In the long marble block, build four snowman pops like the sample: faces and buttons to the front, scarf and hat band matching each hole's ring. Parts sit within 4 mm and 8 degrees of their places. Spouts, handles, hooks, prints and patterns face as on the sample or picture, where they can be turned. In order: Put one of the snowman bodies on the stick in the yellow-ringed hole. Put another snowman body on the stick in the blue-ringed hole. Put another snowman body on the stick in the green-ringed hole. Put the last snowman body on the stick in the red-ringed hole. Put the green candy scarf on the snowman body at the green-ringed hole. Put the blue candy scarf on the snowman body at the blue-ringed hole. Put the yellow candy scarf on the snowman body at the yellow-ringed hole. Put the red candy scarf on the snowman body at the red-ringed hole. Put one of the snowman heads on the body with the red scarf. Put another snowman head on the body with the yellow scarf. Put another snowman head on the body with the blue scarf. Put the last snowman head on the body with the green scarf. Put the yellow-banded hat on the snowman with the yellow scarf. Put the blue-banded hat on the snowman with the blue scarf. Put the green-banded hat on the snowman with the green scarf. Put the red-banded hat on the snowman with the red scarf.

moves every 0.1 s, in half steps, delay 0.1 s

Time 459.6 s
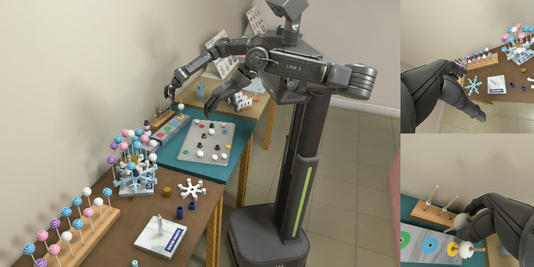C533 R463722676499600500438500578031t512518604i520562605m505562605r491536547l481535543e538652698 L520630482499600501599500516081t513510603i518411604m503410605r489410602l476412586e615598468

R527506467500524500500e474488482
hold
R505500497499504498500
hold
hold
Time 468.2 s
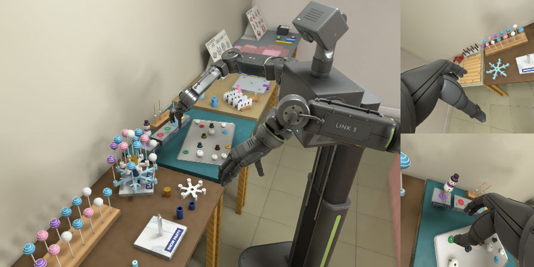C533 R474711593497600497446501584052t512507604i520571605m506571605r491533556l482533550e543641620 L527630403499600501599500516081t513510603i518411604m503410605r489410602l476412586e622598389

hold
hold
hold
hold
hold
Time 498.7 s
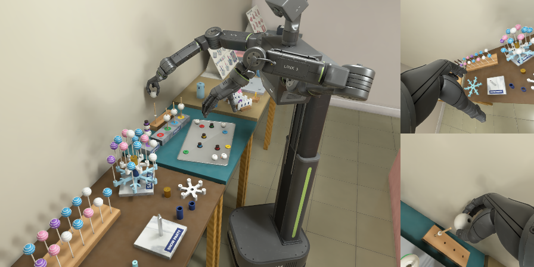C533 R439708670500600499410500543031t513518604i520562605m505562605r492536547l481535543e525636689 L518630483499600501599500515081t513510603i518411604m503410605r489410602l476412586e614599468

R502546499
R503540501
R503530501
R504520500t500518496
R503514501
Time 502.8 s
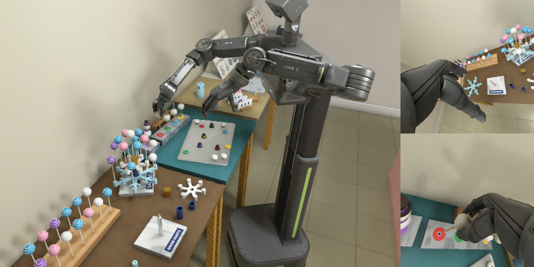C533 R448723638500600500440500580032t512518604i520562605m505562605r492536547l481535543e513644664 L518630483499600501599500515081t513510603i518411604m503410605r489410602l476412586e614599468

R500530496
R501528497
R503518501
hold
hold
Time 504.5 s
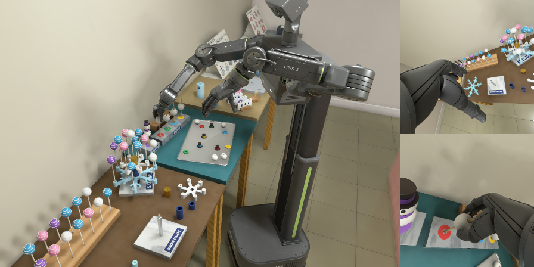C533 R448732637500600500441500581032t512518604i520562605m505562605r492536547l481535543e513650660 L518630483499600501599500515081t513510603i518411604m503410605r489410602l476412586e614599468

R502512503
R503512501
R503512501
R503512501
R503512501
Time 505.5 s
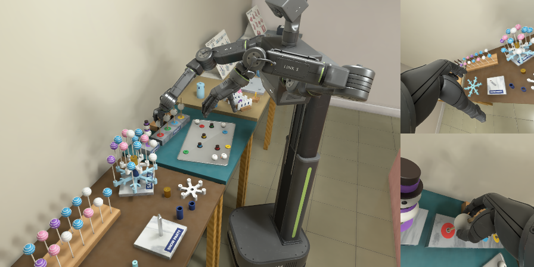C533 R448738637500600500441500581032t512518604i520562605m505562605r492536547l481535543e513654658 L518630483499600501599500515081t513510603i518411604m503410605r489410602l476412586e614599468

hold
Rt500519495i499492499
R504498503
hold
hold
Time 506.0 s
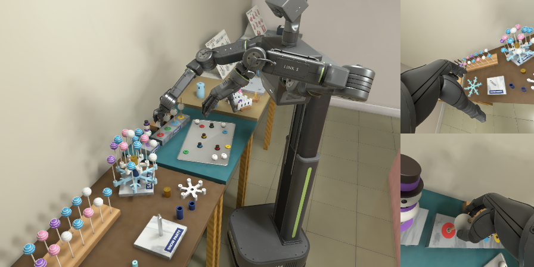C533 R448738638500600500441500581031t511518604i520562605m505562605r492536547l481535543e513654658 L518630483499600501599500515081t513510603i518411604m503410605r489410602l476412586e614599468

Rt501513497i500494499m500493498
Rt500504500i500498500m500498500
Rt500499500i500501500m500501500
Rt500499500i500502500m500501500
Rt500499500i500502500m500502500
Rt500499500i500502500m500502500
Rt501494500i500506500m500506500r500500501l500500501
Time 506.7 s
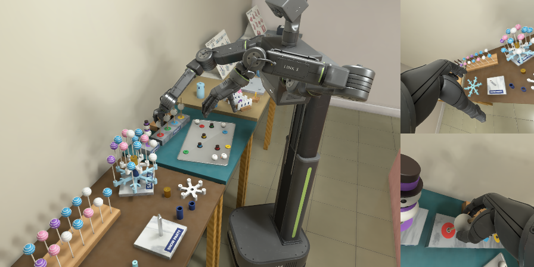C533 R448738638500600500441500581037t511515605i520564605m505565605r492536547l481535543e513654658 L518630483499600501599500515081t513510603i518411604m503410605r489410602l476412586e614599468

Rt501492500i500507500m500508500r500499503l500498502
Rm500505500r500497504l501498505
Rr500499504l500499503
Rt501499500l500500501
Rr500500502l500500501
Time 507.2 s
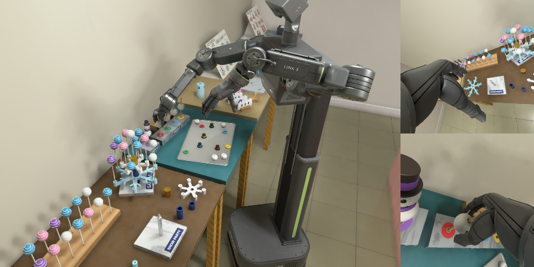C533 R448738638500600500441500581052t512507605i520571605m505572605r492535552l481534547e513654658 L518630483499600501599500515081t513510603i518411604m503410605r489410602l476412586e614599468

hold
Rr500500502
Rl500500501
Rr500500502l500500501
Rr500499502l501499502
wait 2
R501484502
R501458502e496470514
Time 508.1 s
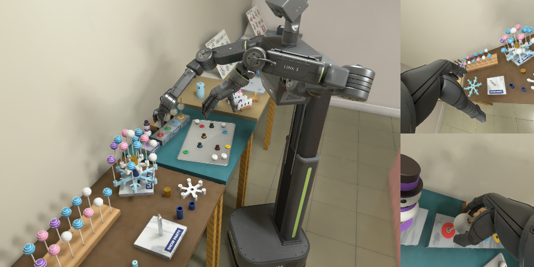C533 R448737637500600500441500581052t513507605i520571605m505572605r492533556l482532550e513653658 L518630483499600501599500515081t513510603i518411604m503410605r489410602l476412586e614599468

R503430501500496500500e495450528
R508410498500488500500e498438542
R516406491500470500500e507434558
R527410483499446498500e516434571
R541424475499424498500e525438578
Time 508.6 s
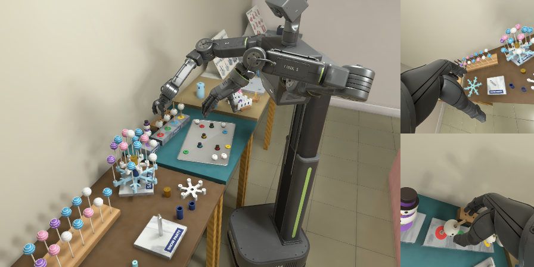C533 R450720636500600500429500570052t513507605i520571605m505572605r492533556l482532550e514641668 L518630482499600501599500515081t513510603i518411604m503410605r489410602l476412586e614599468

R551442467499412498500e531450577
R557462462500406500500e533466568
R559480458500404500500e533478559
R561496457499404498500e530484550
R561510457499404498500e524488539
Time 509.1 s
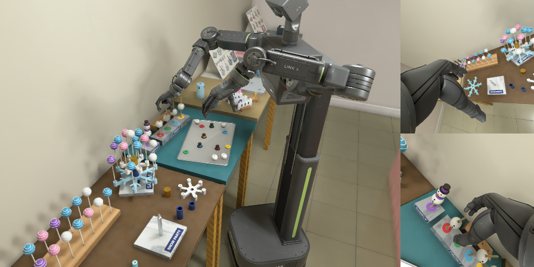C533 R461712628500600501400500510052t513507605i520571605m505572605r492533556l482532550e520633683 L518630483499600501599500515081t513510603i518411604m503410605r489410602l476412586e614599468

R560524460499404498500e521496530
R558534461499404498500e517508523
R557542462499404498500e509510511
R557552462497406499500e498516497
R556570460498416501500e492536486
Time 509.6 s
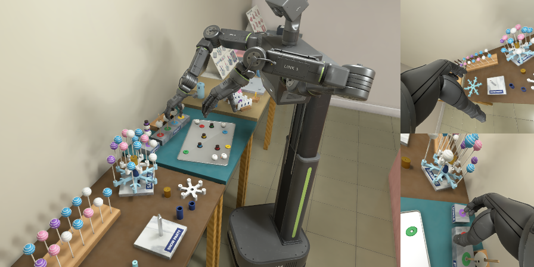C533 R473720619501600501418501442052t513507605i520571605m505572605r492533556l482532550e523634687 L518630483499600501599501515081t513510603i518411604m503410605r489410602l476412586e614599468

R559588458498434501500e489556476
R559610458498456501500e490578469
R553626464e500602468
R540624473e510608469
R526606485
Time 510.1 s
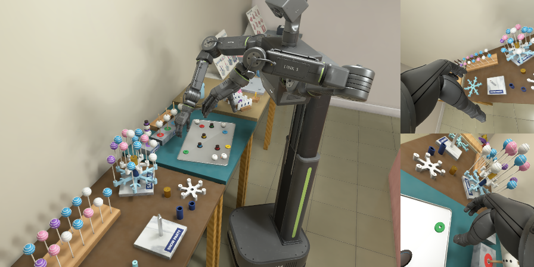C533 R484743610500600501441501419052t513507605i520571605m505572605r492533556l482532550e522651681 L518630483499600501599500515081t513510603i518411604m503410605r489410602l476412586e614599468

R515572494
R508538498500500500500
hold
R501502502
hold
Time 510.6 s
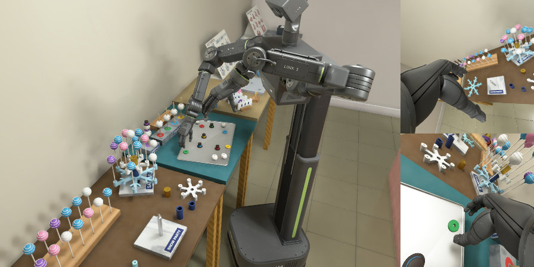C533 R486752609500600501441501419052t513507605i520571605m505572605r492533556l482532550e524658678 L518630483499600501599500515081t513510603i518411604m503410605r489410602l476412586e614599468

hold
R499516498t500503500i500497500m500497500
R496534493t500505500i500495500m500495500
R496548493t500501500i500499500m500499500
R497550495t500507500i500497500m500497500r500500499
R501544497t500501500i500499500r499500500
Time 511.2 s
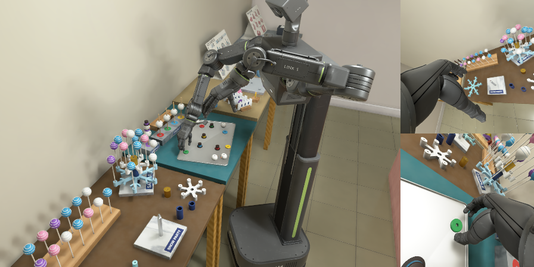C533 R485759608501600500441501419045t513511605i520568605m505569605r492533555l482532550e524663674 L518630483499600501599500515081t513510603i518411604m503410605r489410602l476412586e614599468

R502536499t500506499i500496499m500496499
R503522501t500499500i499500500m500499500
Ri500501500
hold
hold
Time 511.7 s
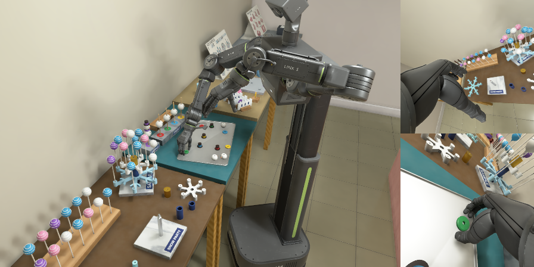C533 R485764608500600500441501419042t513512605i520567605m505566605r491533555l482532550e524667672 L518630483499600501599500515081t513510603i518411604m503410605r489410602l476412586e614599468

R501500502m500501500
R501502502
Rm501501500
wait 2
Rt500506500i500494500m500495500
Rt500511500i500489500m500489500
Rt500504499i500498500m500499500
Rt500510498i499496499m499497499r500501498l500501499
Rt501515497i499494499m499495499r501500497l501500498
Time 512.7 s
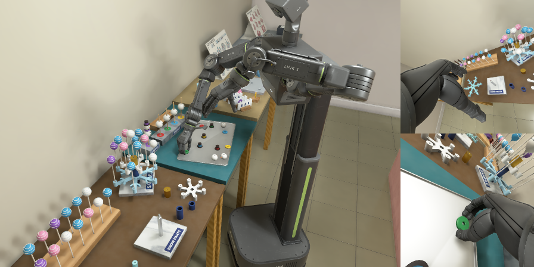C533 R485764608500600501441501419030t513518604i520560605m506561605r491533555l482533550e524667672 L518630483499600501599500515081t513510603i518411604m503410605r489410602l476412586e614599468

Rm500493498l501500498
R502486503500502500500i499494499r500500498l501500498
R502462503500508500500t501511497i499493498m500493498r500500498l500500498
R497428511500522500500t501509498i499494499m500495499r500500498l500500498
R489398526500544500500t500507498i500495499m500496499r500500498l500500498
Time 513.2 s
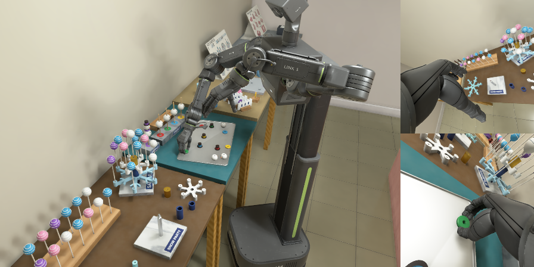C533 R485761608500600500439501421023t513523604i520558605m505558604r492533552l483533547e525665676 L518630482499600501599500515081t513510603i518411604m503410605r489410602l476412586e614599468

R480384543500562500500t500508498r500500498e533472571
R470382558499576503500t501510498m500495499r500500498l500501498e531470565
R463390566499584503500t501511497i499494499r500501498e524468551
R457398572499588503500t501512497m500494499
R456408577500588500500t501513497i499493499l500501499
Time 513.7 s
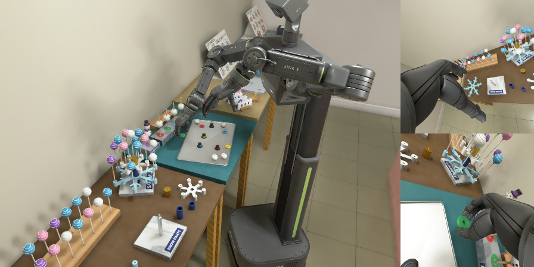C533 R479737618500600500408500460023t512523604i520558605m506558605r492534549l482534544e531658689 L518630483499600501599500515081t513510603i518411604m503410605r489410602l476412586e614599468

R456414582500590500500m499493498r499501499
R455420584500590500500
R452424591500590500500
R448430595500586500500e488476500
R444438604502582499500e482466496
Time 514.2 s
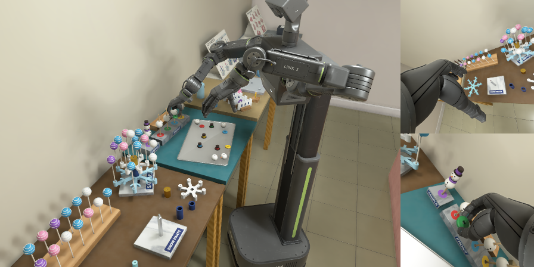C533 R469719636500600499403500525022t512523604i520558605m505558605r491535548l482535543e532654692 L518630483499600501599500515081t513510603i518411604m503410605r489410602l476412586e614599468

R444454602502572499500e478458494
R452470591503558501500e477454492
R465486565503538501500e482466492
R480494538501520502500e486480492
Rt502510497i499494498m500495498r500501499e496494497
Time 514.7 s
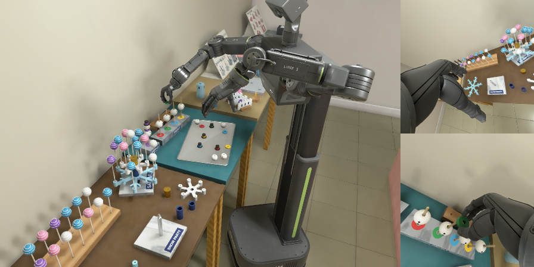C533 R458712654500600500423500564022t512523604i520558605m505558605r491535548l482535543e528646691 L518630483499600501599500515081t513510603i518411604m503410605r489410602l476412586e614599468

Rt502508498i499495499m501496499
R503498501
Rt501509498
Rt500509498
hold
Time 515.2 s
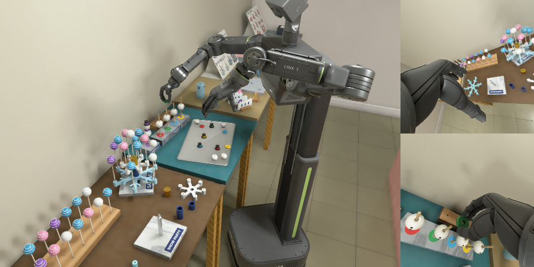C533 R458712655500600500425500566023t513522604i520558605m506558605r491536547l482535543e528646691 L518630483499600501599500515081t513510603i518411604m503410605r489410602l476412586e614599468

hold
R500514496e489498488
R499528489e482498480
R499538489
R500536496
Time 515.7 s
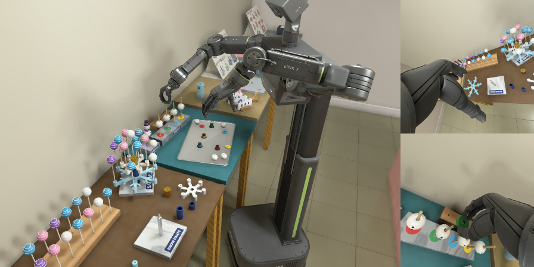C533 R457715654500600500424500566023t513522604i520558605m506558605r491536547l482535543e527646689 L518630483499600501599501515081t513510603i518411604m503410605r489410602l476412586e614599468

R502528499
R504520503
R504514503
R503512501
R503516501
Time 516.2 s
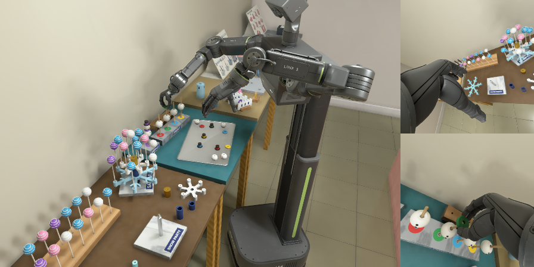C533 R457720654500600500424500566023t513522604i520558605m506558605r491536547l482535543e526648688 L518630483499600501599500515081t513510603i518411604m503410605r489410602l476412586e614599468

R502524503
R503538505
R504550507
R503550505
R503538505
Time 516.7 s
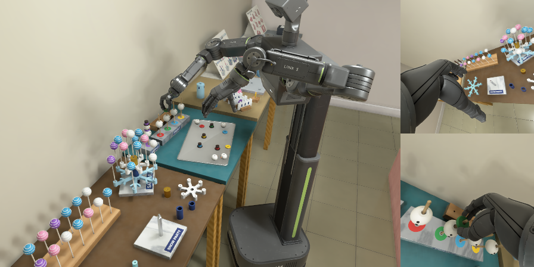C533 R457728654500600500424500566023t513522604i520558605m506558605r491536547l482535543e526652686 L518630483499600501599500515081t513510603i518411604m503410605r489410602l476412586e614599468

R504522503
R503508501500500500500
hold
hold
Rt501507499i500496499m500497499
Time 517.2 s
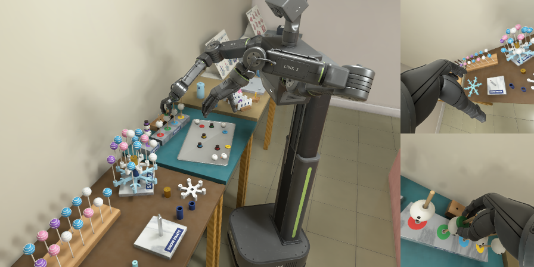C533 R457732655500600500424500566023t513522604i520558605m506558605r491536547l482535543e526653685 L518630483499600501599500515081t513510603i518411604m503410605r489410602l476412586e614599468

Rt500502500i500499500m500499500
Rt500499500i500501500m500501500
Ri500502500m500502500
Rt500499500i500502500m500502500
Rt500498500i500502500m500502500
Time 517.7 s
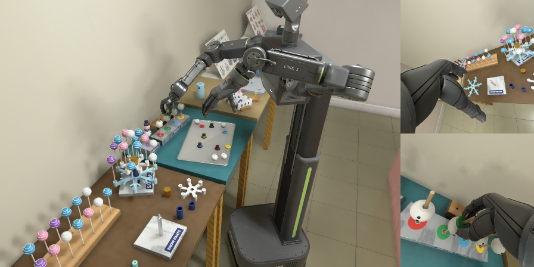C533 R457732655500600500424500566027t513520605i520560606m506560606r491536547l482535543e526653685 L518630483499600501599500515081t513510603i518411604m503410605r489410602l476412586e614599468

Rt500494500i500505500m500505500r500499501l500500501
Rt500492500i500506500m500506500r500498503l501498502
Rr500499505l500498504
Rl500499503
Rr500500502
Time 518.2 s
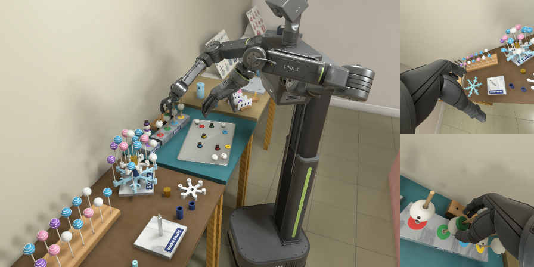C533 R457732655500600500424500566041t512513605i520566606m506566606r492534551l482533546e526653685 L518630483499600501599500515081t513510603i518411604m503410605r489410602l476412586e614599468

Rr500500502l501500501
Rl501500501
Rr500500502l500500501
Rr500500502l500500501
Rl500500501
Rl500500501
Rr500500501l500500501
hold
R503486501l501500501
R503464501e498478508
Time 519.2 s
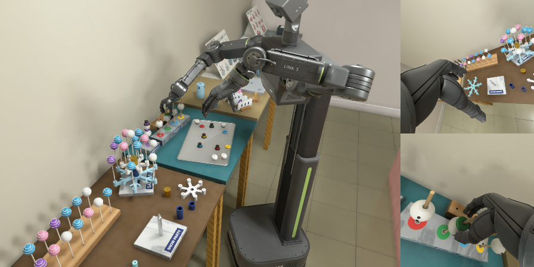C533 R457731655500600500424500566042t513512605i520566606m506566606r492534555l482533550e526653685 L518630483499600501599500515081t513510603i518411604m503410605r489410602l476412586e614599468

R508446510
R518438524500498500500
R543438545500496500500
R575438561500492500500
R607448564500488500500
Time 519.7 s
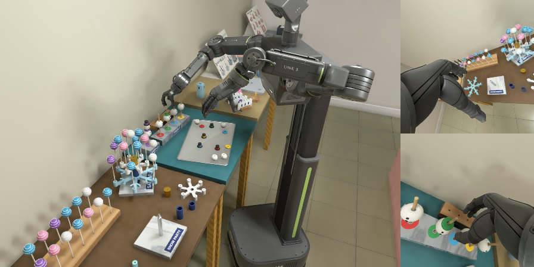C533 R463719661499600500423499564042t513512605i520566606m506566606r492534556l482533550e533646695 L518630483499600501599500515081t513510603i518411604m503410605r489410602l476412586e614599468

R631466555499486498500
R646490536499486498500
R653514516501484497500
R653532500501484497500
R652546489499484498500
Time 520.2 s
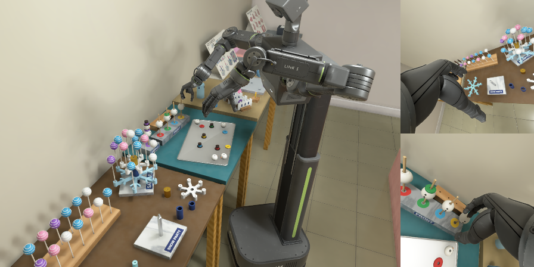C533 R493717668500600501416499555042t513512605i520566606m506566606r492534556l482533550e554641711 L518630483499600501599500515081t513510603i518411604m503410605r489410602l476412586e613599468

R647558480499482498500
R643566473499482498500e528510510
R638574469499484498500e505524497
R632580466499484498500
R624588463499486498500
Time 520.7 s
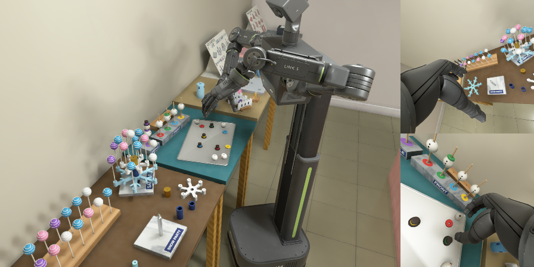C533 R523732663500600501410499544042t513512605i520566606m506566606r492534556l482533550e559644712 L518630483499600501599500515081t513510603i518411604m503410605r489410602l476412586e613599468

R617592463500486500500
R598590466500488500500e488582470
R572582474499490498500e501576472
R544562485e508554482
R522534495
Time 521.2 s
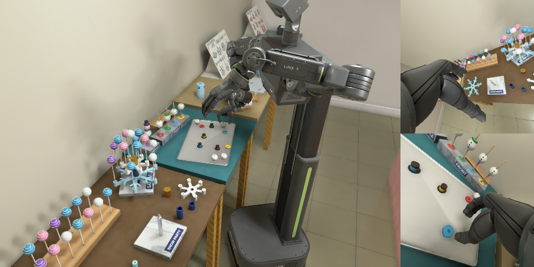C533 R542750656500600501407500536042t513512605i520566606m506566606r492534556l482533550e557660706 L518630483499600501599500515081t513510603i518411604m503410605r489410602l476412586e613599468

hold
R503502501
hold
hold
R497518502
R493536504
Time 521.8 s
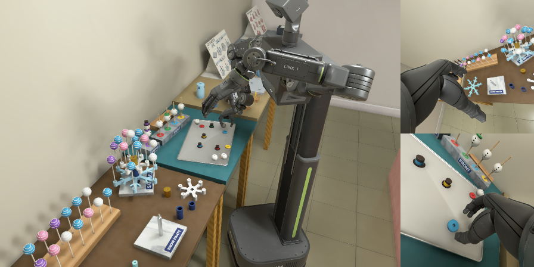C533 R543753656501600500407500536042t513512605i520566606m506566606r492534556l482533550e558662706 L518630483499600501599500515081t513510603i518411604m503410605r489410602l476412586e613599468

R493550504
R495552503
R498546501
R500538500
R500522500
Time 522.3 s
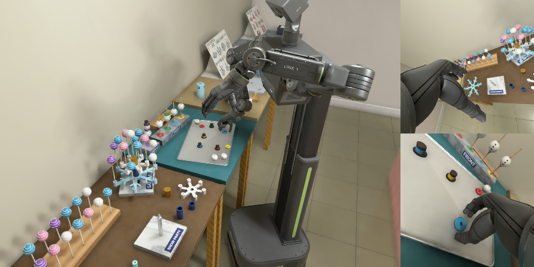C533 R542763657501600500407500536042t513512605i520566606m506566606r492534556l482533550e556668702 L518630483499600501599500515081t513510603i518411604m503410605r489410602l476412586e613599468

hold
R503504501
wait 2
Rt500506500i500494500m500494500
Rt500511500i500489500m500489500
Rt500504499i500497499m500498499
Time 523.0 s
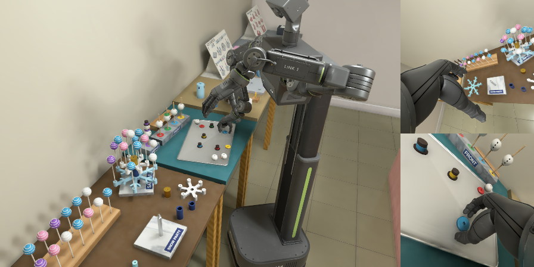C533 R541764657500600500407500536038t512514605i520564606m506563605r492534556l482533550e556668702 L518630483499600501599500515081t513510603i518411604m503410605r489410602l476412586e613599468

Rt501511498i499494499m500496499r500500498l500500499
R504504503500500500500t501515496i499492498m499494498l500500498
Rr500500497
R504490503t500510498m500493498l501500498
R504468503r500500498l501500498
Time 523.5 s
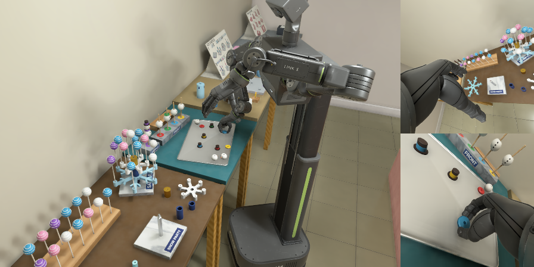C533 R541764657500600500407500536023t513523603i520558605m505559605r492534553l482533548e556668702 L518630483499600501599500515081t513510603i518411604m503410605r489410602l476412586e613599468

R490436503500502500500t500508499i499496500m500494499r500500498
R472406507500506500500t500506499i499498500m500496499r500500498l500500498e502436533
R447390511500510500500t500507499r500500498
R425386517500514500500t500509498i500497499m500495498r500500498l500500498
R408392519498516501500t500510497i500496499r500500498l500501498
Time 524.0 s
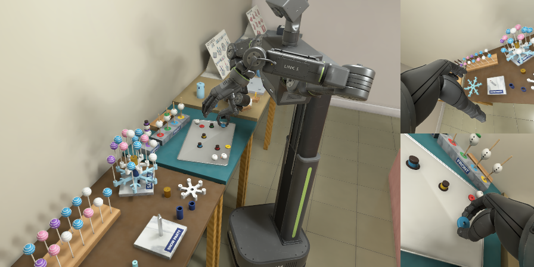C533 R536748658500600500408500540023t513522604i519557605m505558605r492534550l482533545e558656708 L518630483499600501599501515081t513510603i518411604m503410605r489410602l476412586e613599468

R395400521498516501500t500511497m500494498r500501498
R389408523499516503500t501512497i499494499m500492498
R384416526501518502500l500501499
R381422525501518502500r500501499
R378428527500518500500t500508498i500497499m499495498
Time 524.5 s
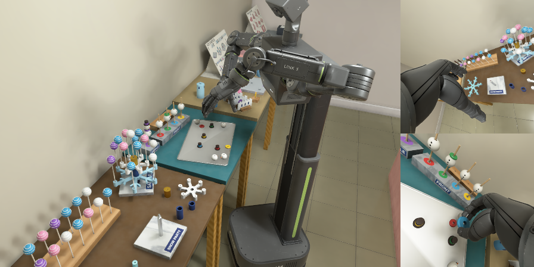C533 R512728663500600500414500551022t513522604i520556605m506557605r492535548l482534543e557645711 L518630483499600501599501515081t513510603i518411604m503410605r489410602l476412586e613599468

R373434527500518500500
R370440526501516502500r499501499e454488482
R370448526501516502500t500509498
R369456527501514502500t500511497i499496499m500494498
R382470526499512503500t500512497m500493498
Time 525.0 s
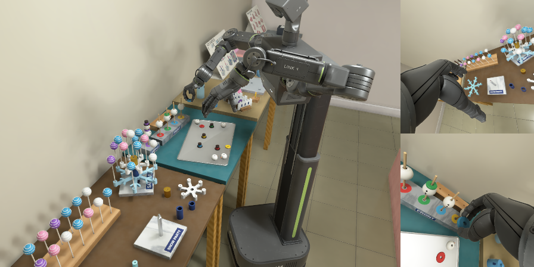C533 R484715668501600500421500562022t513522604i520556605m505558605r491536547l482535543e547643707 L518630483499600501599500515081t513510603i518411604m503410605r489410602l476412586e613599468

R402484522499508503500i499495499
R435494515t500512497
R468498509501502502500
R490500503
Rt500508498i500497499m500494498
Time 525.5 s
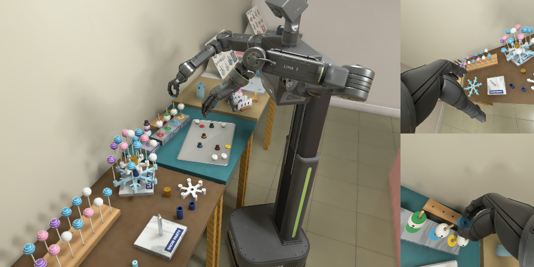C533 R467712672500600500424500565022t512523604i520556605m505558605r491536547l482535543e541644703 L518630483499600501599500515081t513510603i518411604m503410605r489410602l476412586e614599468

hold
hold
hold
hold
hold
hold
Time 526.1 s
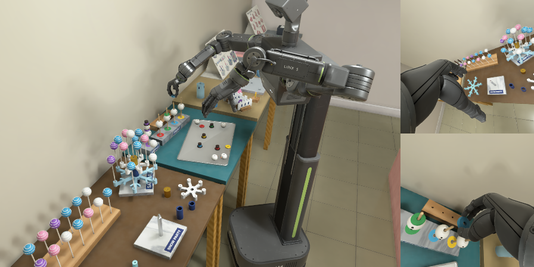C533 R467712672500600500424500565022t512522604i520556605m505558605r491536547l482535543e541644703 L518630483499600501599500515081t513510603i518411604m503410605r489410602l476412586e614599468

hold
R502500499
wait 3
R500514496
R498528492
R498536492
R500534496
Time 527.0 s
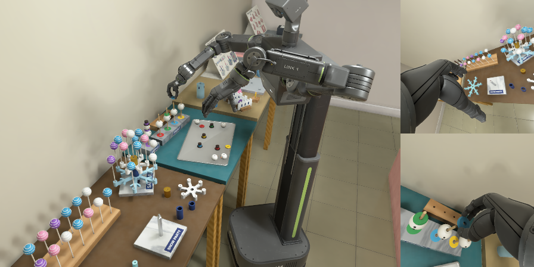C533 R466716670500600500424500565022t512522604i520556605m505558605r491536547l482535543e540646701 L518630483499600501599500515081t513510603i518411604m503410605r489410602l476412586e614599468

R502528499
R502520499
R503514501
R503512501
R503516501
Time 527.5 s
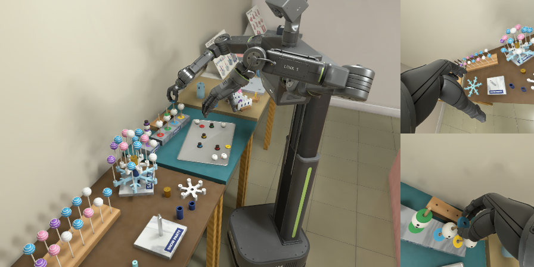C533 R466721670500600500424500565022t512522604i520556605m505558605r491536547l482535543e539648700 L518630483499600501599500515081t513510603i518411604m503410605r489410602l476412586e614599468

R503524501
R502538503
R502552503e490516485
R502550503
R501536502
